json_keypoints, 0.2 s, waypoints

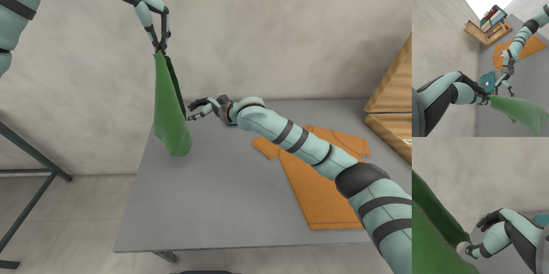R 596 49 193, -3 91 -42, 100 4 0, 44, tips 13 11 105, 18 68 106, 3 68 105. L 561 105 396, 0 0 -100, -50 87 0, 0, tips 11 -37 105, 19 -46 106, 3 -41 104. Base. Head 0 35. Camera 184 0 507, 69 0 -72, 0 -100 0
{"right": {"points": [600.4, -59.8, 243.2, 564.3, 47.9, 192.9, 628.2, 50.2, 192.7], "thumb": [12.7, 11.2, 104.6], "index": [18.0, 67.8, 105.6], "middle": [3.4, 67.5, 105.1]}, "left": {"points": [561.1, 104.2, 516.5, 556.3, 113.2, 396.5, 566.3, 95.9, 396.5], "thumb": [11.0, -37.0, 105.1], "index": [18.8, -45.7, 106.5], "middle": [3.0, -40.5, 104.5]}, "base": [0.0, 0.0, 0.000], "head": [0.001, 0.612]}

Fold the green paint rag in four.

{"right": {"points": [599.6, -45.5, 238.7, 563.7, 62.1, 188.2, 627.7, 64.3, 188.0], "thumb": [12.8, 11.1, 104.9], "index": [17.9, 68.0, 105.6], "middle": [3.4, 67.8, 105.1]}, "left": {"points": [561.2, 104.2, 516.6, 556.4, 113.3, 396.6, 566.5, 95.9, 396.6], "thumb": [13.9, -52.3, 100.0], "index": [16.6, -33.1, 101.8], "middle": [3.6, -38.6, 103.5]}, "base": [-0.1, 0.1, 0.001], "head": [0.003, 0.612]}
